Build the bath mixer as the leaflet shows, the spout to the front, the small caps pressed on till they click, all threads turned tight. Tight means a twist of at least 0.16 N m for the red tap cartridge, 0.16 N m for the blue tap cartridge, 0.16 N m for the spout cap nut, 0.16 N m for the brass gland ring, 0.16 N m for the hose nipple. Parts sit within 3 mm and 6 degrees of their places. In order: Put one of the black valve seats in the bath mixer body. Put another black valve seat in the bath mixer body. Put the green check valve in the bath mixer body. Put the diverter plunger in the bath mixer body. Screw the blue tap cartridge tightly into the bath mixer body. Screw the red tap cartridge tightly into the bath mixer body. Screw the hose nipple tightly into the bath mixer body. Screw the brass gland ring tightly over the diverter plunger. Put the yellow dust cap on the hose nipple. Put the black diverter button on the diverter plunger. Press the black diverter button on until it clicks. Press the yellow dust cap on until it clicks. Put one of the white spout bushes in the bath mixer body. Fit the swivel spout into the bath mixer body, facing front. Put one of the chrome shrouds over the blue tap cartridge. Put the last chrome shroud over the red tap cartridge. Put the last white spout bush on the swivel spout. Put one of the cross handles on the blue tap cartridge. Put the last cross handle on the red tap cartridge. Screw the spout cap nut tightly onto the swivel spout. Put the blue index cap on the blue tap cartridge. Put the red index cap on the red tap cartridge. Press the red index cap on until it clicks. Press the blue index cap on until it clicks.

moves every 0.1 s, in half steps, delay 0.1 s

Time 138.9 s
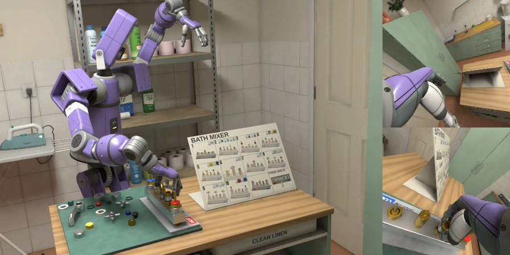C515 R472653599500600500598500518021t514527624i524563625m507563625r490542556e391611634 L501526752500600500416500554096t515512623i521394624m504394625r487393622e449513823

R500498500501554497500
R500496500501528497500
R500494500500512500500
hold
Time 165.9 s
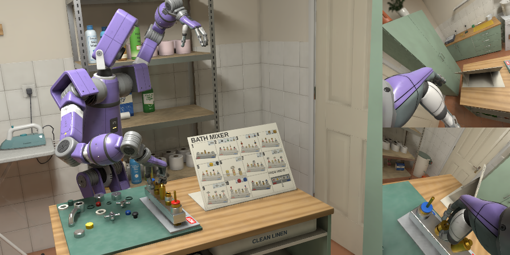C515 R459653626500600500576500565020t515529624i524565625m506564625r490543556e376617634 L501526752500600500416500554096t515512623i521394624m504394625r487393622e449513823

hold
R500502500500526500500
R500502500500556500500
R498500501500570500500
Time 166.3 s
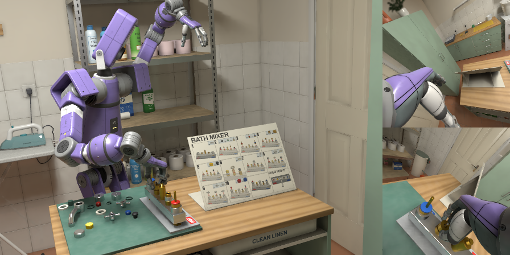C515 R459653626500600500581500558020t515529624i524565625m506563625r490543556e374618634 L501526752500600500416500554096t515512623i521394624m504394625r487393622e449513823

R500500500500574500500
R500498500500554500500
R500496500501528497500
R500496500
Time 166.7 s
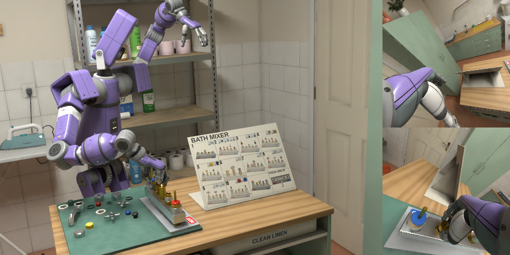C515 R459653626499600501599500514020t514529624i524565625m506564625r490543556e366621637 L501526752500600500416500554096t515512623i521394624m504394625r487393622e449513823

R500494500500502500500
hold
hold
hold
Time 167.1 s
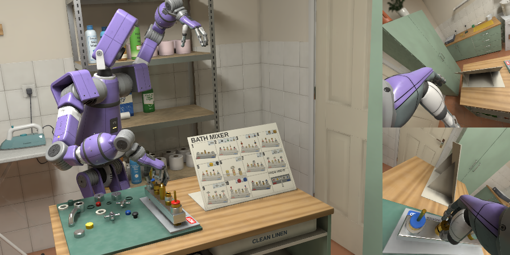C515 R459653626500600501600500510020t514529624i524565625m506564625r490543556e365621637 L501526752500600500416500554096t515512623i521394624m504394625r487393622e449514823

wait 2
R500498500t501505499i499498499m500497498
Rt499500500i500501500m500501500
R500500500t500499500
R501502502498500501500t500499500i500502500m500502500
R512504509t500498500i500502500m500502500
R523504519t500498500i500503500m500503500
R523504533i500501500
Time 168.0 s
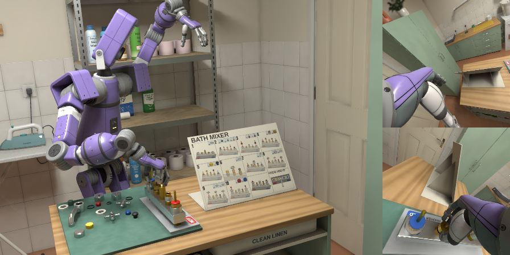C515 R460653626500600500600500510027t513524624i524567625m506566625r490543556e366621637 L501526752500600500416500554096t515512623i521394624m504394625r487393622e449513823

R513502544
R472502531t503510498
R433502501t502506499m500502500r500499501
R451502474t501501500i500501500r500499505
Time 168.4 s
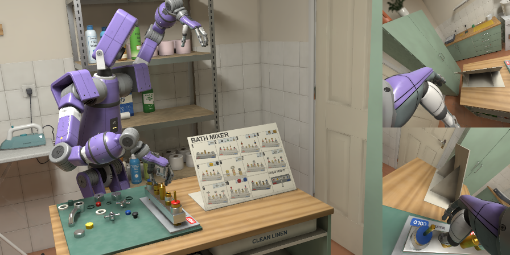C515 R460653633500600500600500510029t514524624i524568625m506568625r490543556e365623639 L501526752500600500416500553096t515512623i521394624m504394625r487393622e449513823

R495500458t500498501
R513500445r500499505
R514502439m498493498r500499504
R532504464i499499500m498490498
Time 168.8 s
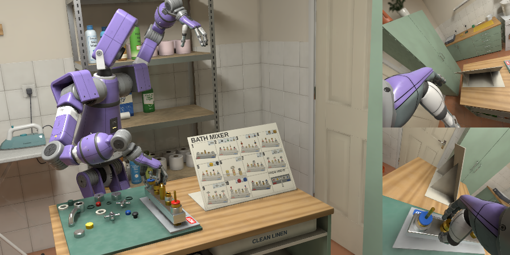C515 R456653627500600500599500511034t515525624i525570625m507577627r490542561e361621637 L501526753500600500415500553096t515512623i521394624m504394625r487393622e449513823

R550502493i498494499m499496499
R534500524i499497500m500500501
R506500543i500499500
R500500554t504503500
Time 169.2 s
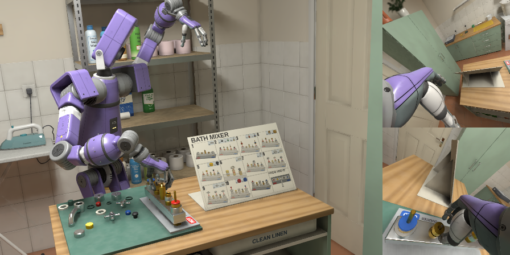C515 R463654624500600500600500510032t511521624i524569625m506568625r490541564e369621637 L501526752500600500416500554096t515512623i521394624m504394625r487393622e449513823

R501500556t510507500i500501500m500501500
R470500535t510512499e464510510
R436500502t504507499r500500501
R453500473t500501500
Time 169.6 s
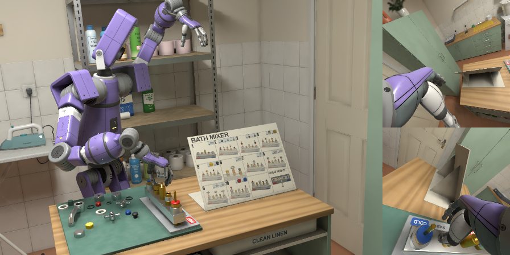C515 R460654633500600500600500510030t516524624i524569625m506570626r490541564e365623639 L501526752500600500415500553096t515512623i521394624m504394625r487393622e449513823

R494502457t498498500r500500502
R511502446
R514502442m498492498
R533502466m499489497
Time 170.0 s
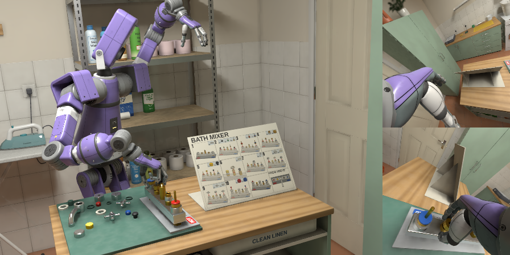C515 R455653627500600500599500511035t516525624i524571625m507577627r490541566e361621637 L501526753500600500415500553096t515512623i521394624m504394625r487393622e449513823

R552500494i498494499m500496498
R535500523m500499500
R502500541i500499500m500502501
R499502555t503504500
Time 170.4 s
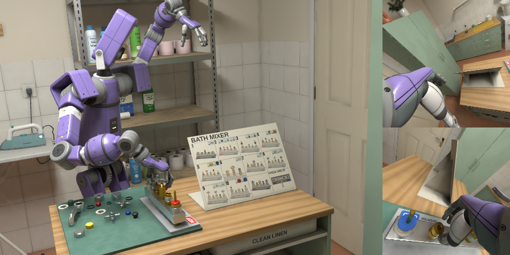C515 R463654623500600500600500510033t512521624i523569625m506568624r490541566e369621637 L501526752500600500416500554096t515512623i521394624m504394625r487393622e449513823

R504502556t508507500
R471500532t508511500
R434500500t503506500
R451500474t500501500
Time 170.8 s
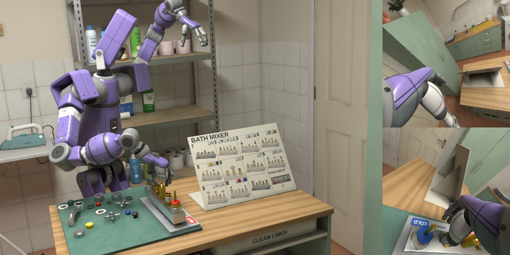C515 R460654633500600500600500510030t516524624i524569625m506569625r490541566e365623639 L501526752500600500415500553096t515512623i521394624m504394625r487393622e449513823

R495500458t498498500
R511500446
R514502442m498492498
R534502463m498490497
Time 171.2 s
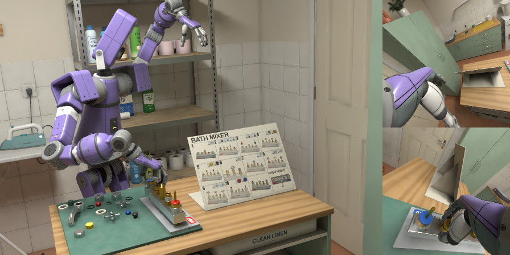C515 R455654627500600500599500511034t515525624i524570625m507577627r490541566e361621637 L501526753500600500415500553096t515512623i521394624m504394625r487393622e449513823

R551500492m499495499
R535500523m500500501
R505502542m501502501
R500502554
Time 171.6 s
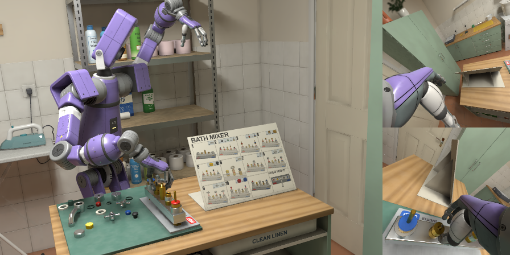C515 R463654624500600500600500510033t512521624i524569625m506568625r490541566e369621637 L501526752500600500416500554096t515512623i521394624m504394625r487393622e449513823

R501500556t509507500m500501500
R470500535t509512500
R436500502
R453500473t500501500
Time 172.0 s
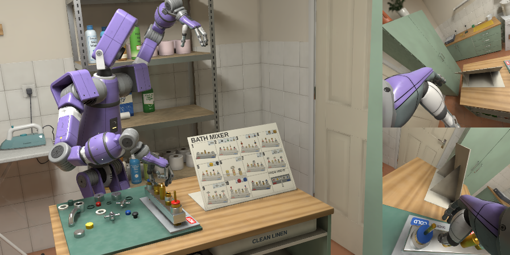C515 R460654633500600500600500510031t516524624i524569625m506570626r490541566e365623639 L501526752500600500416500553096t515512623i521394624m504394625r487393622e449513823

R494500457t498498500
R511502446
R513504445m498492498
R532502464m499490497
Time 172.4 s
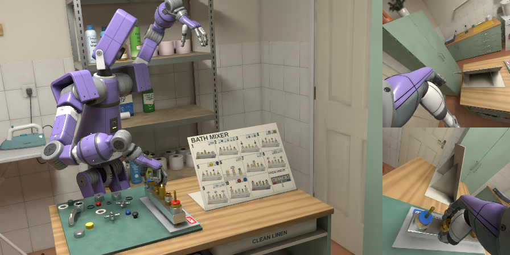C515 R456654627500600500599500511034t515525625i524571625m507577627r490541566e361620637 L501526753500600500415500553096t515512623i521394624m504394625r487393622e449513823

R550500493m500496499
R535500523i499497500m500499500
R505502542i500499500m500502501
R500502554
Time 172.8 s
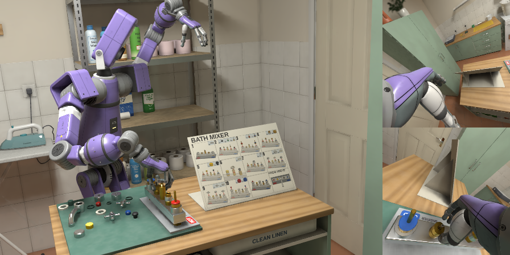C515 R462654624500600500600500510033t512521625i524569625m506568625r490541566e369621637 L501526752500600500416500554096t515512623i521394624m504394625r487393622e449513823

R503500555t509507500i500501500
R470500535t509511499i500501500
R436500502t504506499
R451502474t500501500
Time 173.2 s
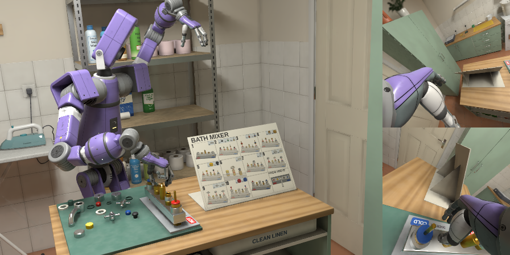C515 R460654633500600500600500510031t516524624i524569625m506570625r490541566e365622638 L501526752500600500416500553096t515512623i521394624m504394625r487393622e449513823

R493500458t498499500
R511502446
R515504444t499499500m498491498
R533504466m498489497
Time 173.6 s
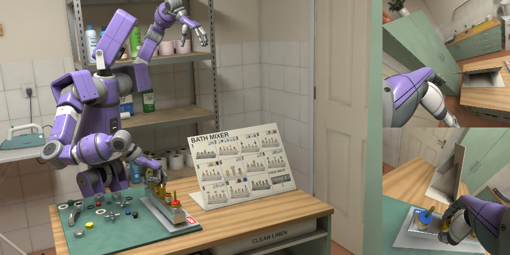C515 R455654627500600500599500511035t515525624i524572626m507577627r490541566e361620637 L501526753500600500415500553096t515512623i521394624m504394625r487393622e449513823

R551500492i498494499m499496498
R534498521m500501500
R501498537i500499500
R481494526
